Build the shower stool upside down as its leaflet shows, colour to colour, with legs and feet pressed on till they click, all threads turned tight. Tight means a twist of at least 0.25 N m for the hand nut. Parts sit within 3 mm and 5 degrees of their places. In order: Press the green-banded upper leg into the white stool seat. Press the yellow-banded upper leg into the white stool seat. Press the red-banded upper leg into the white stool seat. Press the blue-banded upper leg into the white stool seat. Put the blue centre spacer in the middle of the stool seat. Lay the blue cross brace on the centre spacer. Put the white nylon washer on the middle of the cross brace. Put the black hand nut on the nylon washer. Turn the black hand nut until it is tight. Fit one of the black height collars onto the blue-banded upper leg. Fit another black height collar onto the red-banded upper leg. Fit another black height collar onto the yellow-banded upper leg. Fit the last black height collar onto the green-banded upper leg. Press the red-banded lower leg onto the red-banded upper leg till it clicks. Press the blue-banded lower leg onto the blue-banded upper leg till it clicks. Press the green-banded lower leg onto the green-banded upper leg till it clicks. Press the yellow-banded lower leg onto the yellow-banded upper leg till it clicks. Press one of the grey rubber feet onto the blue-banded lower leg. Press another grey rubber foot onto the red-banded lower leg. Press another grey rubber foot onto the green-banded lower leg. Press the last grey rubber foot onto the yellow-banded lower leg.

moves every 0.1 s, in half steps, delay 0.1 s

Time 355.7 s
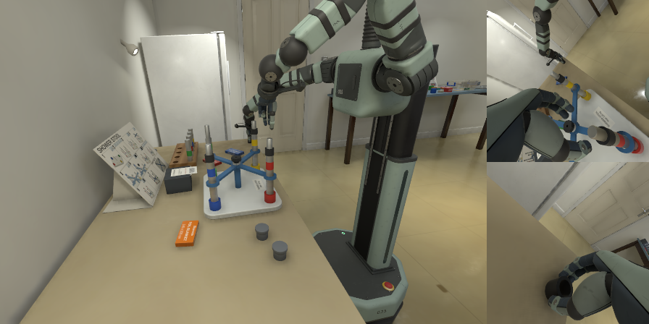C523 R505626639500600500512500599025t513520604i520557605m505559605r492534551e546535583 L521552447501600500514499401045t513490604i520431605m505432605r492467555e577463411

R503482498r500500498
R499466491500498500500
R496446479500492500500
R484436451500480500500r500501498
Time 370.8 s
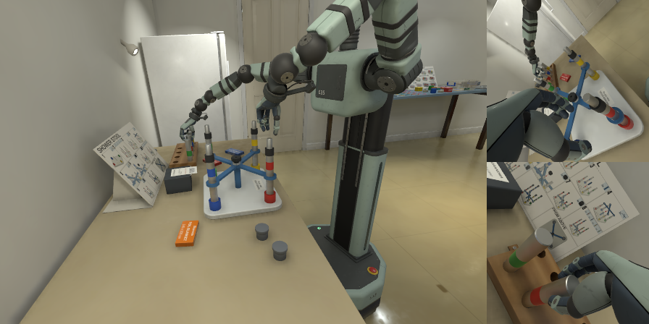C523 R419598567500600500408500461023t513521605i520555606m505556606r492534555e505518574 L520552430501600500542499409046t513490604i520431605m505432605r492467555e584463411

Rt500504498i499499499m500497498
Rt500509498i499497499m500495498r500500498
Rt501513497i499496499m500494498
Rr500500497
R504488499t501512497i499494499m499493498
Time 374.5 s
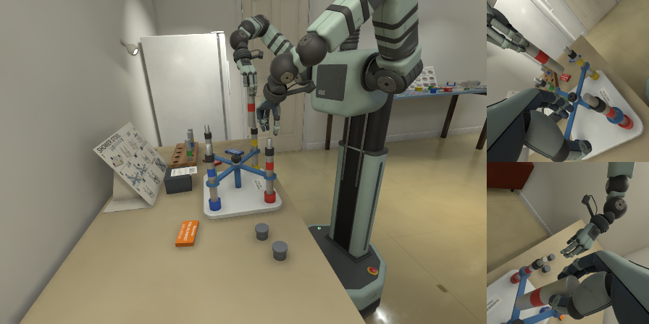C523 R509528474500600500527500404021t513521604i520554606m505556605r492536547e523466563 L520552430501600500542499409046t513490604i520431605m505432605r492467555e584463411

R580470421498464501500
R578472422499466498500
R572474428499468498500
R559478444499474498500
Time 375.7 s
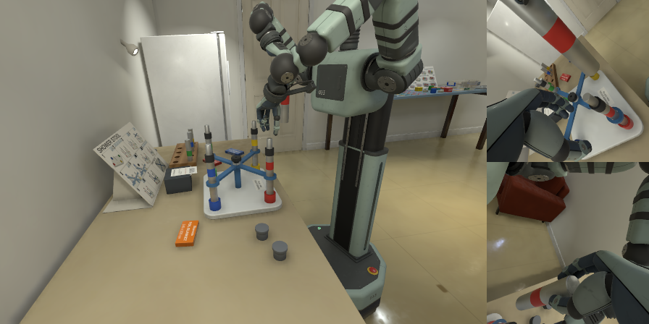C523 R534518449500600500562500422021t513521604i520554606m505556605r492536547e524461537 L520552430501600500542499409046t513490604i520431605m505432605r492467555e584463411

B529489498
B531487498
B525490498
hold
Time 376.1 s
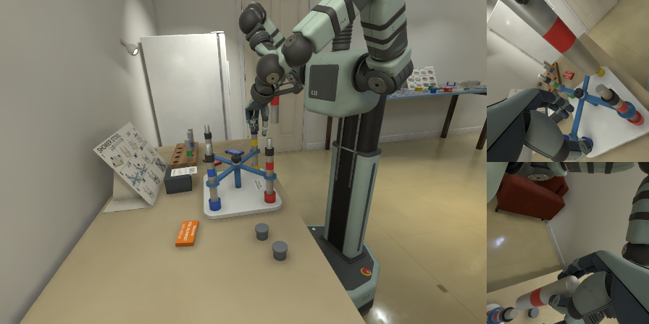C523 R523519448500600500562500421021t513521604i520554606m505556605r492536547e514461537 L509552429501600500542500409046t513490604i520431605m505432605r492467555e573464410

hold
hold
hold
hold
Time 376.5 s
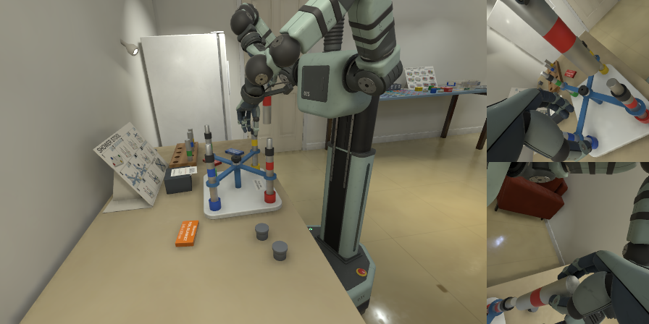C523 R521518448500600500562500421021t513521604i520554606m505556605r492536547e511460537 L506552429501600500541500409046t513490604i520431605m505432605r492467555e570462411

hold
hold
hold
hold
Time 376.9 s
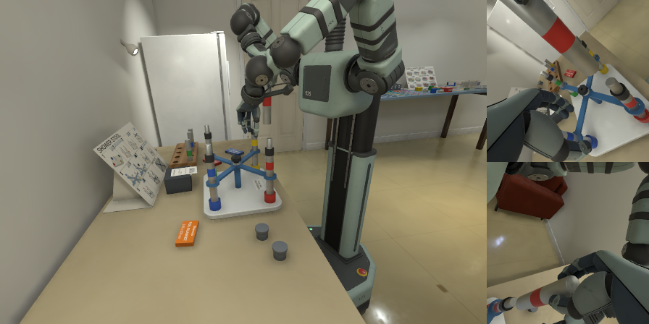C523 R519519447501600500562499421021t513521604i520554606m505556605r492536547e511461536 L505553429502600500541500409046t513490604i520431605m505432605r492467555e570463410

hold
hold
R499520498
R500540500
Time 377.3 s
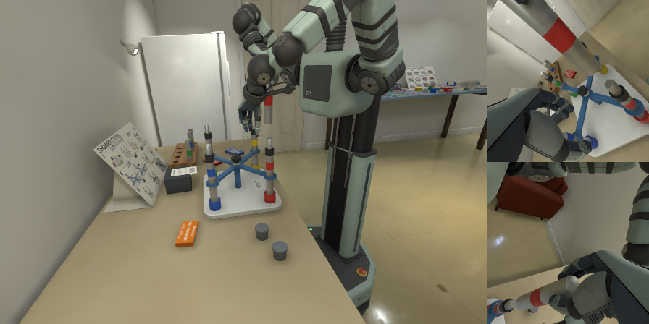C523 R521518448500600500562500421021t513521604i520554606m505556605r492536547e511461537 L506552429501600500541500409046t513490604i520431605m505432605r492467555e570463410

R503546501
R506536501
R506522501
hold
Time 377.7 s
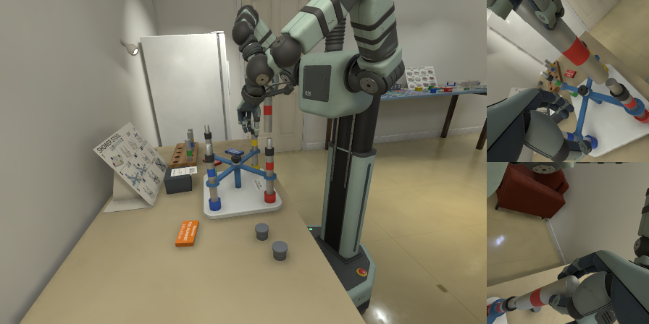C523 R521527447501600500562500421021t513521604i520554606m505556605r492536547e509463535 L506552429501600500541500409046t513490604i520431605m505432605r492467555e570463410

R501500502501500502500
hold
Rt499511497i499494497m501494498r500501500
hold
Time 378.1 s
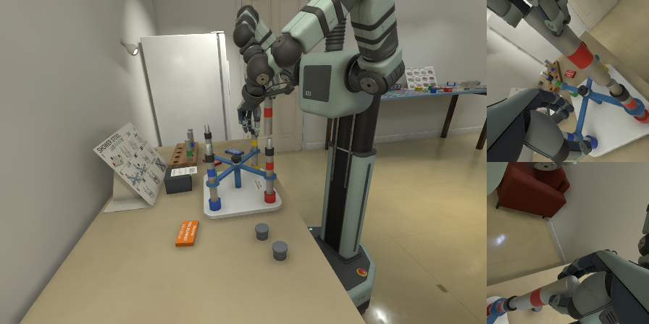C523 R521528447500600500562500421021t513521604i520554606m505556605r492536547e509463534 L506552429501600500541500409046t513490604i520431605m505432605r492467555e570463410

hold
R502498503
R502500506t502512497i499495499
hold
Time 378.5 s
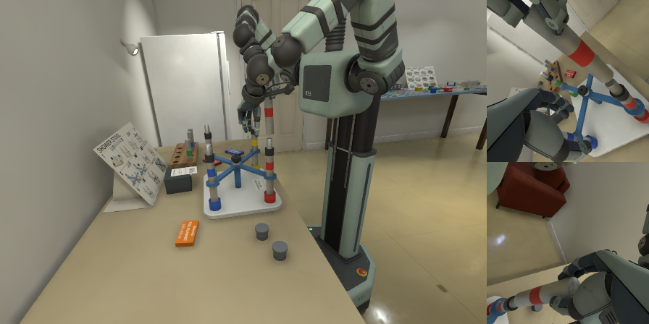C523 R521528447500600500562500421021t511521604i520553604m506556605r492537547e509463534 L506552429501600500541500409046t513490604i520431605m505432605r492467555e570463410

hold
hold
R502500499
R502504499
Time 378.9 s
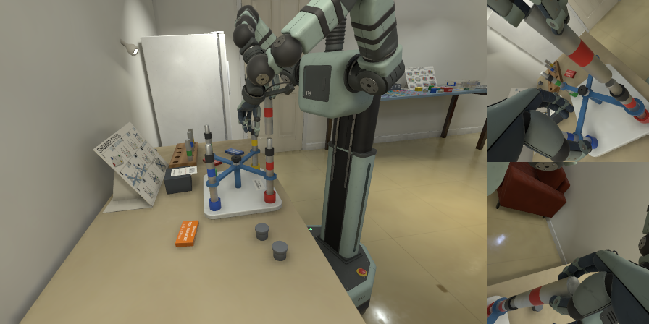C523 R521528448500600500562500421021t512521604i520554605m506556605r492537547e509463535 L506552429501600500541500409046t513490604i520431605m505432605r492467555e570463410

R501506497
R501508497
R501508497
R502508499t503512497
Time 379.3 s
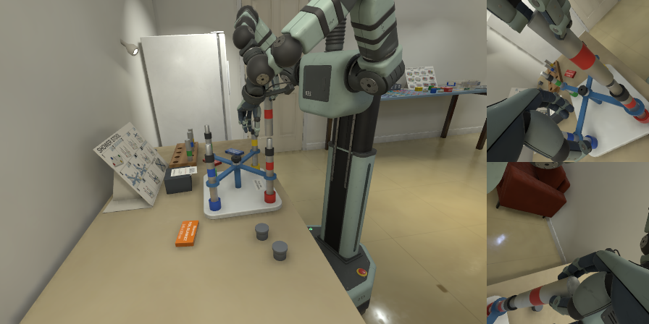C523 R520529447500600500562500421021t512521604i520554605m506556605r492537547e509463534 L506552429501600500541500409046t513490604i520431605m505432605r492467555e570463410

R502508499
R502508499
R501508502
R501508502
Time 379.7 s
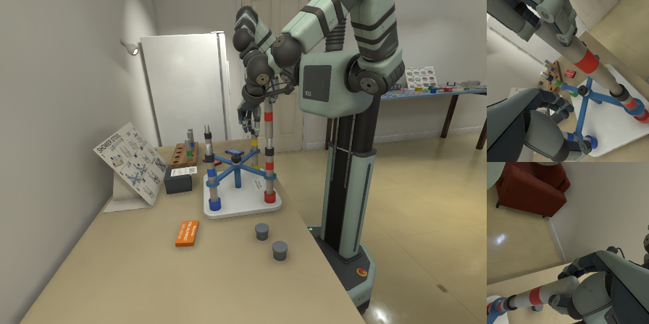C523 R520531446500600500562500421021t513521604i520554605m506556605r492537547e508464533 L506552429501600500541500409046t513490604i520431605m505432605r492467555e570463410

R501510502
R503510501
hold
R502502503
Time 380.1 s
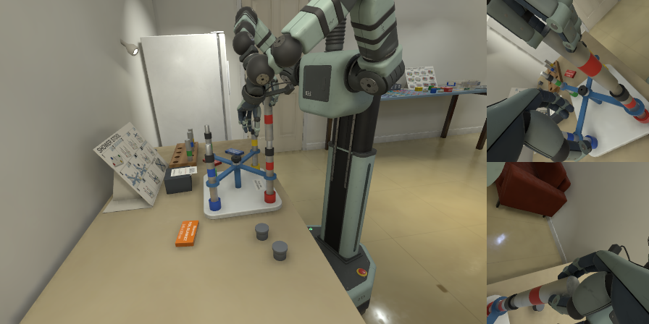C523 R520533446500600500562500421021t513521604i520554605m506556605r492537547e508464532 L506552429501600500541500409046t513490604i520431605m505432605r492467555e570463410

hold
R501498502
hold
R504506502498500501500t501519495i499491498m499490497r500499501
R507518507495500503500t502528490i498486495m499486494
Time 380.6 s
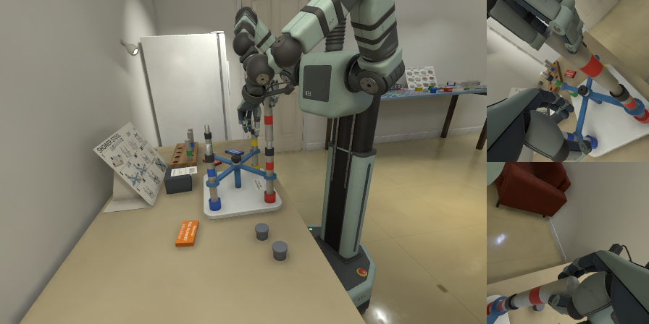C523 R520534446500600500562500421021t513521604i520554605m506556605r492537547e507464532 L506552429501600500541500409046t513490604i520431605m505432605r492467555e570463410

R508526509494500506500t502529489
R508530509494500506500t503529489i498485495m499485494r500500499
R507526507
R505520504
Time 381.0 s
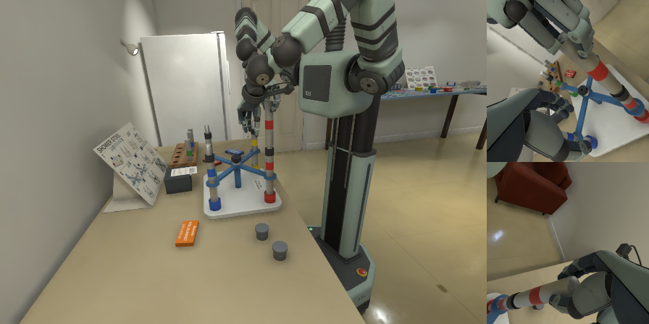C523 R521539447497600497562500421020t513522604i520553605m505555606r492536548e507465533 L506552429501600500541500409046t513490604i520431605m505432605r492467555e570463410

R504516502498500501500
R502522503
R501522504
Rt503529488m500485493
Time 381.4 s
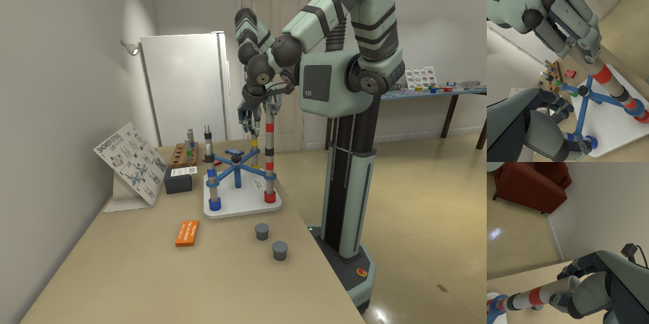C523 R522541447496600495562499421019t513522604i520553605m505555606r492536547e506465532 L506552429501600500541500409046t513490604i520431605m505432605r492467555e570463410

R499516503
R499508503
R499502503
R501496502
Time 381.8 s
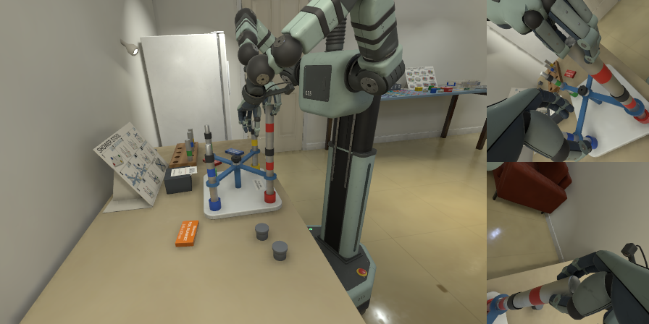C523 R522541447496600495562499421019t513522604i521553605m505555605r492536547e506465532 L506552429501600500541499409046t513490604i520431605m505432605r492467555e570463410

R502496503
R504496502
hold
hold
Rt501516496i499493498m500492497
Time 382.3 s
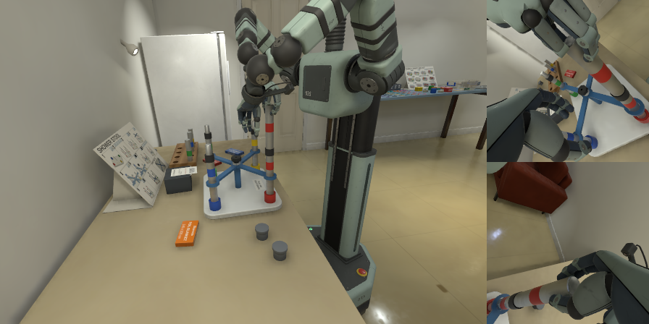C523 R521541447496600496562499421020t513521604i521553605m505555605r492536547e507465533 L506552429501600500541500409046t513490604i520431605m505432605r492467555e570463410

Rt500501500i500501500m500499500
Rt500499500m500501500
Ri500501500
R501498502t500500499i500501500m500501500
Ri500501500
Rt500496500i500505500m500505500
Rt500493500i500509500m500508499r500499504
Rt500492500i499511500m500509499r500499505
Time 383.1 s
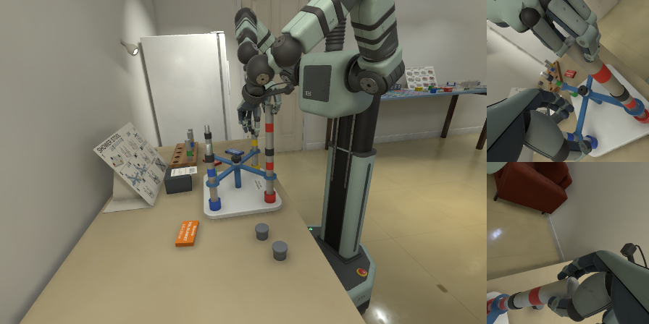C523 R521540447496600496562499421026t512518604i521556605m505558606r492536547e507465533 L506552429501600500541500409046t513490604i520431605m505432605r492467555e570463410

R501498502t500496500r500500506
R501490502r500499505
R501478502
R501464502r500499502
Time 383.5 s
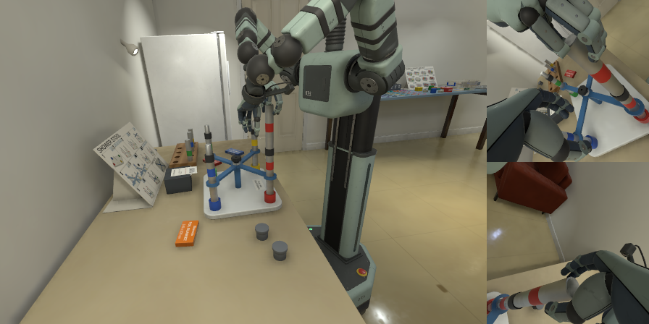C523 R521540447496600496562499421042t512511604i520566605m505567605r492535553e507465533 L506552429501600500541500409046t513490604i520431605m505432605r492467555e570463410

R502454503r500500501
R495448511500504500500
R485448524500508500500e505492537
R463466553500516500500
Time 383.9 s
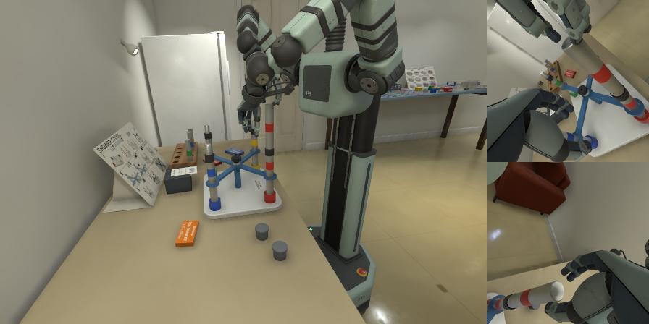C523 R521531448496600496561499421042t512512604i520567605m505567605r492534555e509462536 L506552429501600500541500409046t513490604i520431605m505432605r492467555e570463410

R445492580502524499500
R434514592502530499500
R434526592499530498500
R437534590500528500500
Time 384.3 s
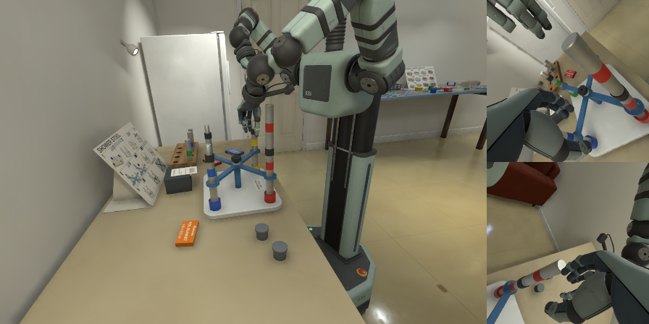C523 R511528462496600497548499412042t512512604i520567605m505567605r492534555e510463552 L506552429501600500541500409046t513490604i520431605m505432605r492467555e570463410

R436536588502528499500
R436534588502528499500e504536574
R436534588500528500500e505540573
R437534590501528502500e509540568
